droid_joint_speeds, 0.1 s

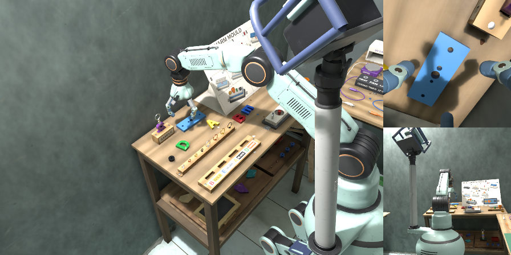R joints -16 41 56 -4 72 12, 598 172 67, 0 -1 -100, 100 8 0, 86, tips 0 -51 147, 44 26 147, -45 26 147. Torso joints 143. Base. Camera -285 719 923, 62 -40 -68, -61 -79 -9

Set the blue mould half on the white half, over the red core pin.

[0.00, 0.03, -0.03, 0.00, 0.00, 0.00, 0.39, 0.000, 0.000, 0.000, 0.000, 0.000, 0.000, 0.000, 0.000, 0.000, 0.000, 0.000, 0.000, 0.00]
